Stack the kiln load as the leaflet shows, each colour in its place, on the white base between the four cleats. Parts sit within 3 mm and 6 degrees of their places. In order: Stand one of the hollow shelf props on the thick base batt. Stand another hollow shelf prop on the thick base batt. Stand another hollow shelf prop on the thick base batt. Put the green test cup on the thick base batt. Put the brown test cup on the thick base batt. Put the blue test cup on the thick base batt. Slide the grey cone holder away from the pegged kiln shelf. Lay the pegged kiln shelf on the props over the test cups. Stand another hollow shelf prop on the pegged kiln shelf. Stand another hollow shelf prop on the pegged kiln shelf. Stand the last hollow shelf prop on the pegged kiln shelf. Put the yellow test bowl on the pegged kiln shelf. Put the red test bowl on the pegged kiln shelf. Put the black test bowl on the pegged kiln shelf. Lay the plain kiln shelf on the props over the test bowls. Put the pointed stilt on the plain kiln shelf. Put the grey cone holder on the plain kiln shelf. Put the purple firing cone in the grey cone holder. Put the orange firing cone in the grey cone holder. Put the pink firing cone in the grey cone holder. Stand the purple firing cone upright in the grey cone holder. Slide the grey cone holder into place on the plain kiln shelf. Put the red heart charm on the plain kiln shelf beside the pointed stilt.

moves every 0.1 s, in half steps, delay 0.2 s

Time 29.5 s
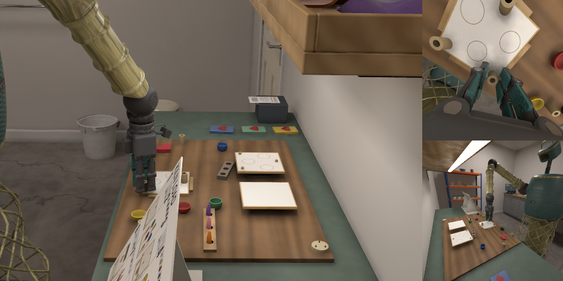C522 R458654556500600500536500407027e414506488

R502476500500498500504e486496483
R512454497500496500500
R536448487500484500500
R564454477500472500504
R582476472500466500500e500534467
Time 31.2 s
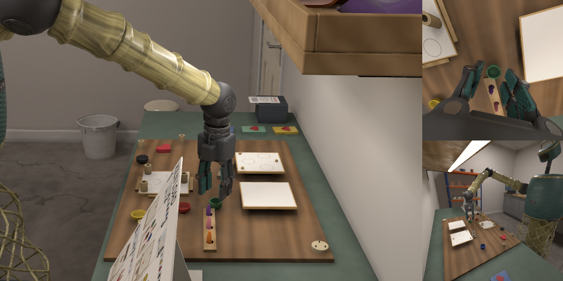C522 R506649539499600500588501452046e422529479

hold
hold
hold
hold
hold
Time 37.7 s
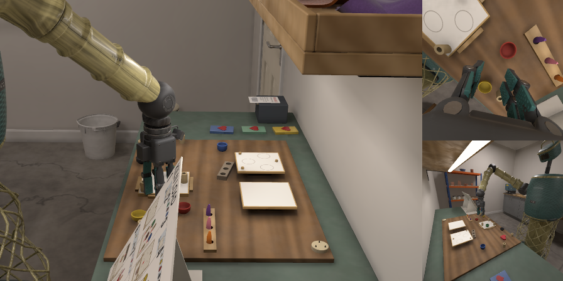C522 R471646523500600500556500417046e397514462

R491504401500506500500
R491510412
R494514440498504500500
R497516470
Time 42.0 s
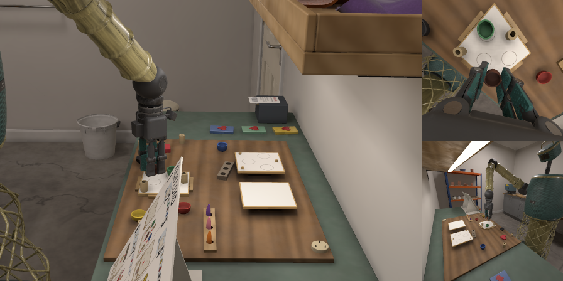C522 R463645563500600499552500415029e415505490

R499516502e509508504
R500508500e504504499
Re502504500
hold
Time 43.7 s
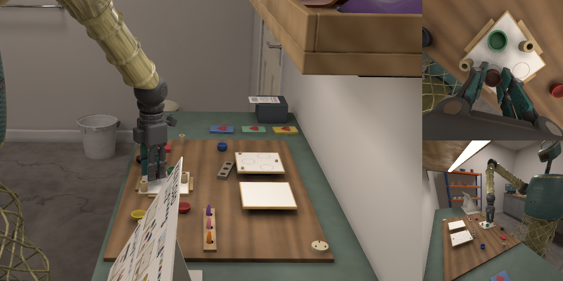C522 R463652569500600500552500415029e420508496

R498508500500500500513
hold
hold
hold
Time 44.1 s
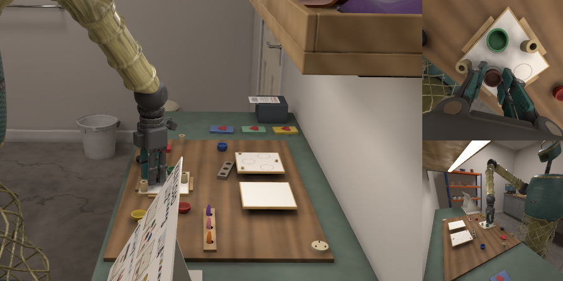C522 R463655568500600500552500415042e421509497

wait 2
R503478505500500500504
R510458514e488486495
R528454539e501490514
R547462561e519500539
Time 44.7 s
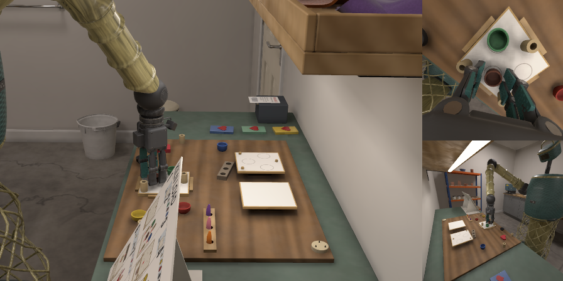C522 R463653569500600500552500415045e421508497

R562480578e534512558
R565494585e542522566
R563502584e543528570
R563502584e541530570
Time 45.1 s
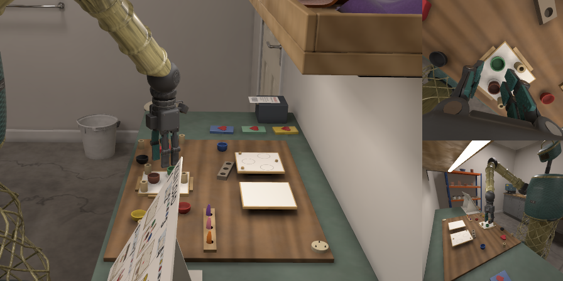C522 R474645583500600500552500415046e426509508

R565502585e539532571
R566502587e538534573
R565504583e534536572
R565502583e532540573
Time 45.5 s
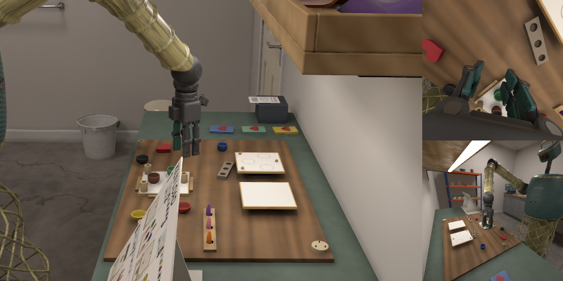C522 R488646601499600500552500415046e435516523

R565502583e530542573
R565504583e528544576
R560508578e524544575
R553510568e520542565
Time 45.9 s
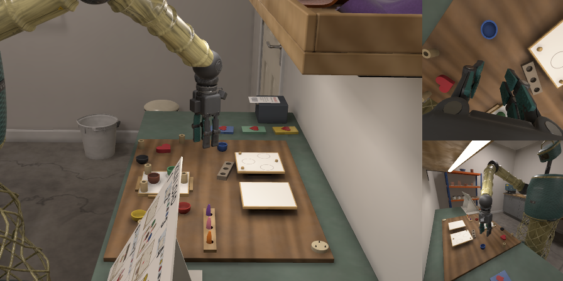C522 R502646619499600500552500415046e442526539

R535514545e513534544
R518516523e507522523
R505514505
R502506500
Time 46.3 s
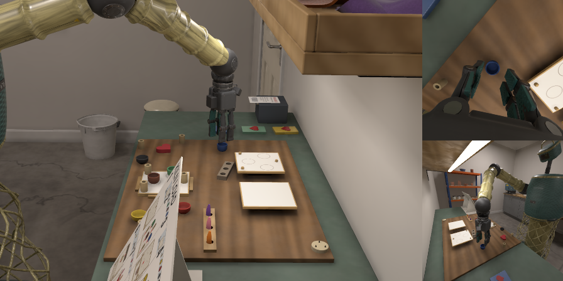C522 R511649632499600500552500415046e445533550

hold
hold
hold
R500514500
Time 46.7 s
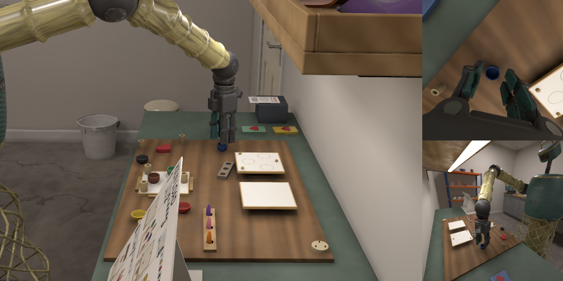C522 R512650632500600500552500415046e445534550

R500528500
R500534500
R500526500
R500516500
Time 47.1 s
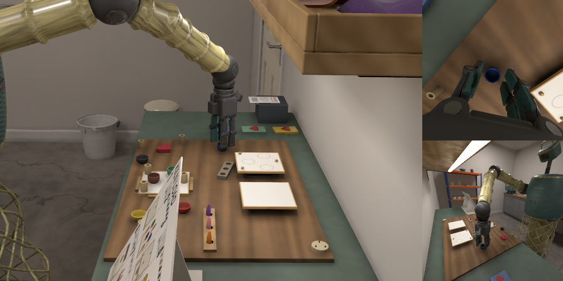C522 R512655632500600500552500415046e446536551

R500508500
hold
hold
R500498500500498498481
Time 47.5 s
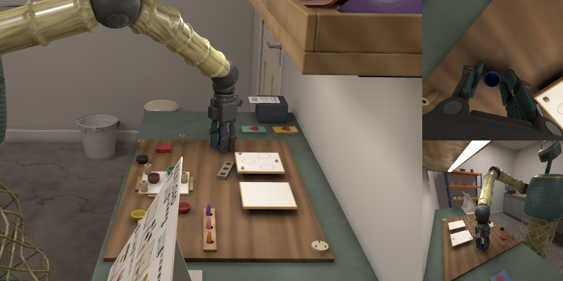C522 R512657632500600500552500415046e446538552

hold
R498500500500500500500
hold
R500500500
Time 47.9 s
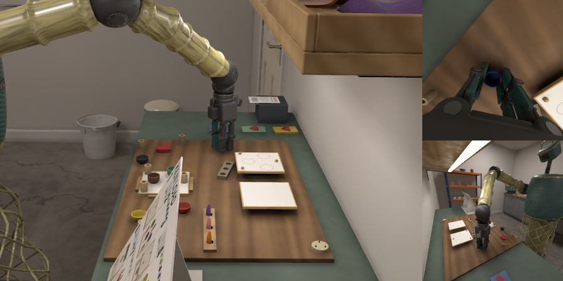C522 R512657632500600500552500415029e446537552

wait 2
R493486489500498500500
R485472473500494500500e494476465
R473466445500488500500e487464437
R463472420500484500500e483460420
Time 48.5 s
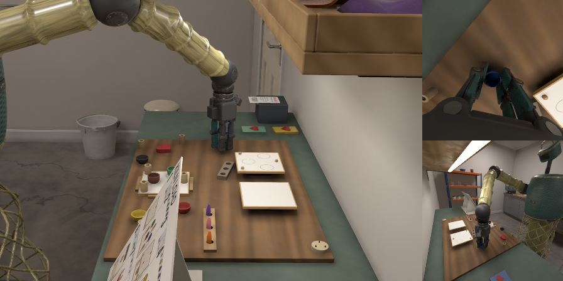C522 R510655629500600500554500416029e445535548

R456478410500482500500e477458411
R456482408500482502500e474462409
R453484406499482502500e473468410
R455482406498480500500e469470411
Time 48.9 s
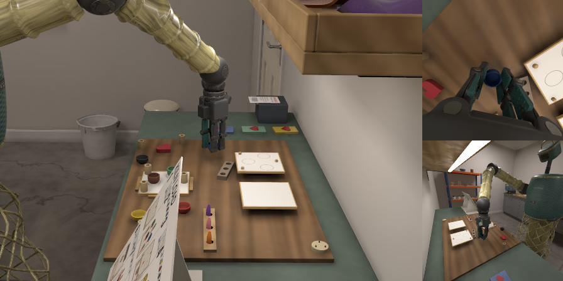C522 R502650611501600500564500423029e441526530

R453484406498480500500e464474410
R453484406500480502500
R456484408500482502500
R456484408499482502500e457482416
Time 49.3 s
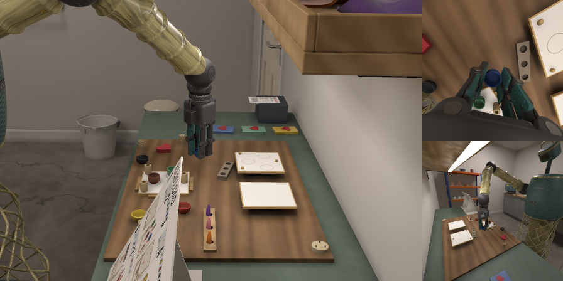C522 R492646591501600500575500434029e433520510

R453484406498480500500e452486411
R453488406498480500500e451492413
R456504410499482502500e454500420
R463520420499484502500e464510433
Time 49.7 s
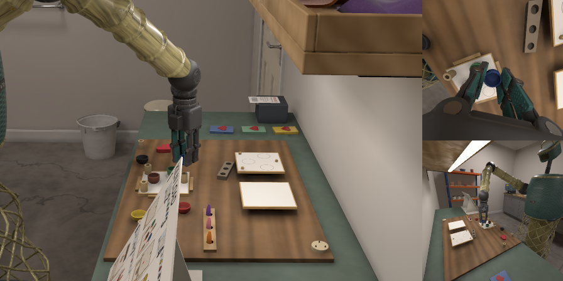C522 R482643571501600500584499445029e423516491

R475534446498490500500
R488536474500494500500
R496528493
R500516500
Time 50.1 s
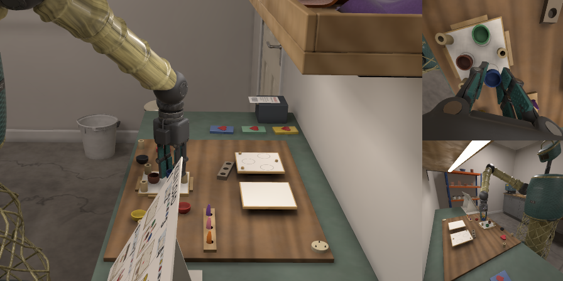C522 R477648559501600500588500452029e418518482

R500508502498500500500
hold
hold
hold
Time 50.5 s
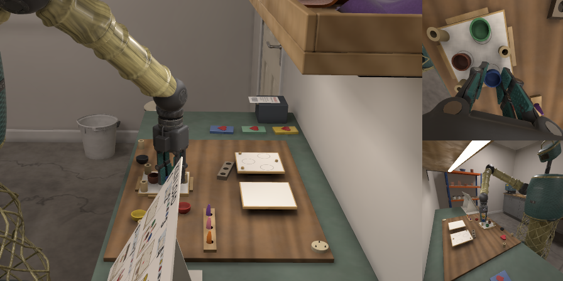C522 R476652558500600500588500453029e419520482

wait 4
R499508502
R497518503
R499516502
R500508502500502500514
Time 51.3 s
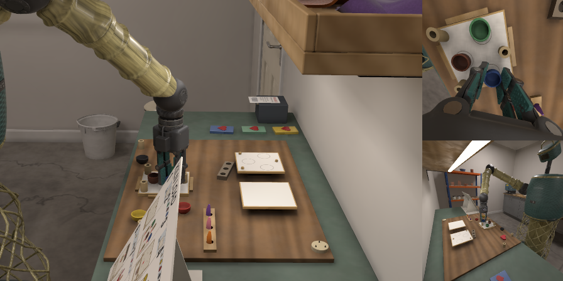C522 R476653559500600500588500453029e420520483

hold
hold
hold
hold
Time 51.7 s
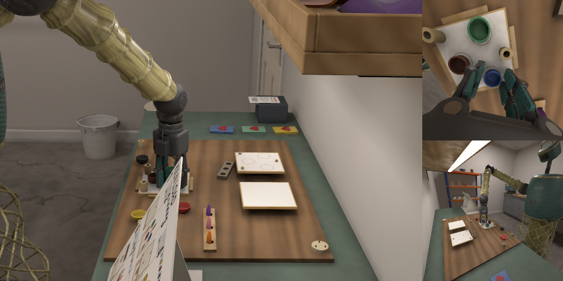C522 R476654559500600500588500452043e421521483

hold
R500476502504498499500e485496479
R503452505512496497500e470498460
R514442515529490491500e456518428
R522450526546486485494e448552401
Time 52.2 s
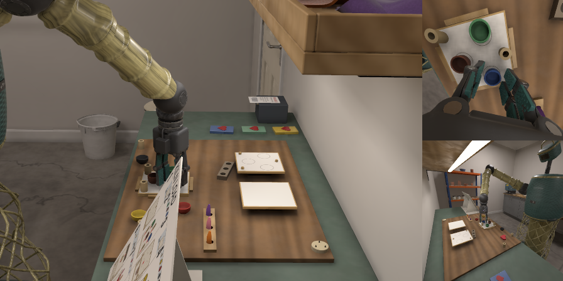C522 R477649559501600504588501453043e418520479

R530464530557484480500
R532478531558484476500
R533486533555488471500
R533490535553490465496
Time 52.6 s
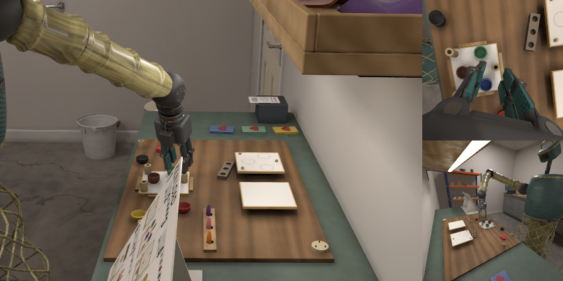C522 R482641565511591540593504464037e408534459

R537494534547492456500
R538500532540496453500
R529500528528500461500
R521502520513502470500
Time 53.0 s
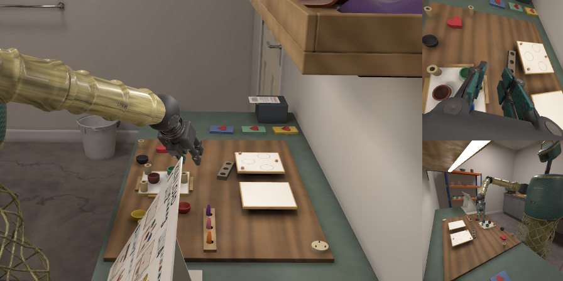C522 R490640573531566568594488469033e402554448

R517500519506502474500e513486513
R515500519507502476500e522466526
R513500520507502478500
R513500520503502479495
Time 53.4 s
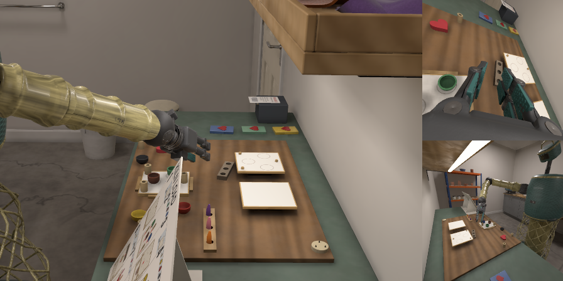C522 R494640577544553572590472467033e404553450

R516498515497506478500
R521498511493508477500e546402598
R521498509491508478500e537440578
R519502510491508480500e531466562
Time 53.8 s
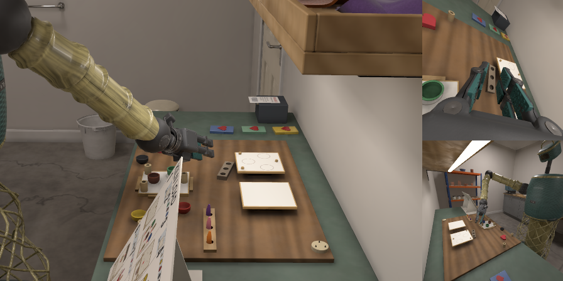C522 R497640580552546572584460464028e413534465

R522502515488510476500e535468568
R526502525477516473500e543458597
R530502530468522469495e549452620
R532506530458526471500e549454638
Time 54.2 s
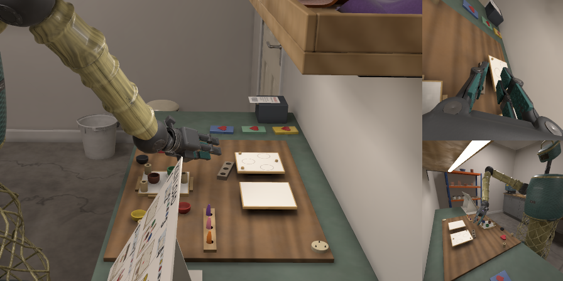C522 R502640582564541565573443463028e420525479

R533510527451528475500e545462648
R531514528446528482500e541472648
R527518527443530487500e537488641
R524526525444528489500e535508629
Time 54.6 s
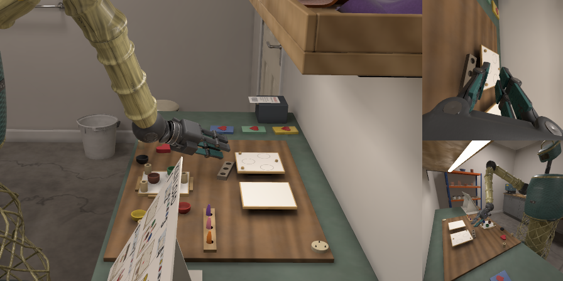C522 R510642588584543534552418477023e431514513

R522538524449524492500e534524617
R514540517466516496500e528532582
R505536511484508500500e519528547
R499524504e511520522
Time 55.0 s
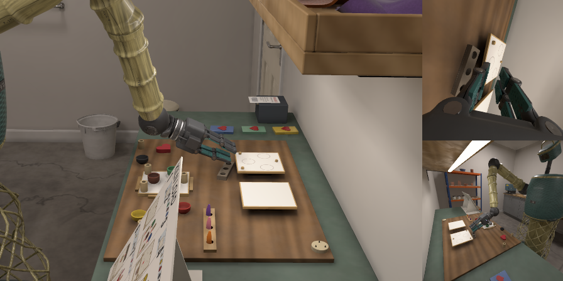C522 R515649593590544505544410499023e438518536

R498512500e506510507
R500504502500500500500e502504501
Re500502500
hold
